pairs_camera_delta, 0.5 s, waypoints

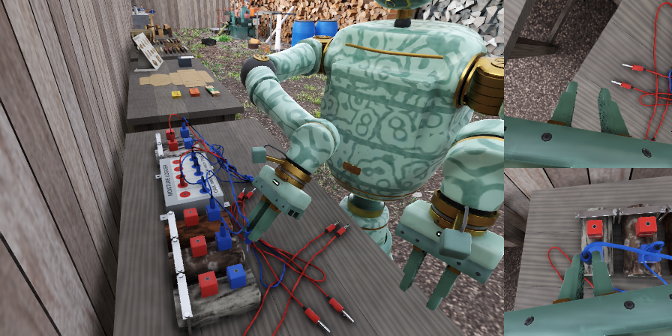R 1 123 564, -56 82 11, -50 -44 74, 12. L 246 178 423, -13 90 41, -63 -39 67, 28. Base. Camera 578, 0 -86 -51

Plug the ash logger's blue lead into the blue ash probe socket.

R: position x=-26 y=+31 z=+7 rotation rx=+0.3 ry=-0.7 rz=+0.2 grip=-12 | L: position x=+0 y=+0 z=+0 | base forward=+0 left=+0 turn_left=+0.0
